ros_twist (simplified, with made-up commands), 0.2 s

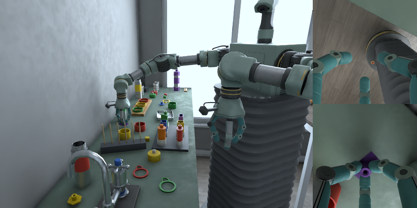R 588 -463 38, 0 0 -100, -43 -90 0, 13, tips 0 -14 146, 13 8 146, -12 7 146. L 419 249 210, 0 0 -100, 42 -91 0, 46, tips 0 31 146, 27 -16 146, -27 -16 146. Base. Camera 868 748 546, -36 -88 -31, -92 39 -2

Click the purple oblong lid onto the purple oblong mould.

right_twist: {linear: {x: -0.072, y: 0.123, z: 0.125}, angular: {x: 0.00, y: 0.00, z: -0.37}}
right_gripper: {position: 0.000}
right_thumb: {thumb_x: 0.000, thumb_y: 0.000, thumb_z: 0.000}
right_index: {index_x: 0.000, index_y: 0.000, index_z: 0.000}
right_middle: {middle_x: 0.000, middle_y: 0.000, middle_z: 0.000}
left_twist: {linear: {x: 0.000, y: 0.000, z: 0.000}, angular: {x: 0.00, y: 0.00, z: 0.00}}
left_gripper: {position: 0.046}
left_thumb: {thumb_x: 0.000, thumb_y: 0.000, thumb_z: 0.000}
left_index: {index_x: 0.000, index_y: 0.000, index_z: 0.000}
left_middle: {middle_x: 0.000, middle_y: 0.000, middle_z: 0.000}
cmd_vel: {linear: {x: 0.000, y: 0.000}, angular: {z: 0.00}}
